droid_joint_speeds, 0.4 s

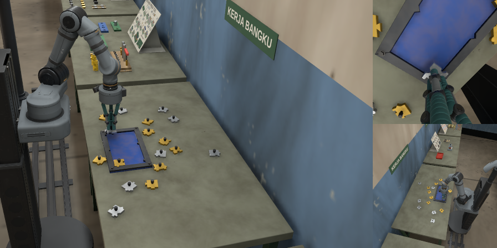R joints -75 101 17 133 -10 36 -29, 335 33 56, -1 0 -100, -12 -99 0, 12. Torso joints 759. Base. Camera 218 -1612 1074, 24 82 -52, 97 -24 6

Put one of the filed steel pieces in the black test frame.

[-0.02, 0.03, 0.14, 0.05, 0.10, -0.22, -0.01, 1.00, 0.000, 0.000, 0.000, 0.000]
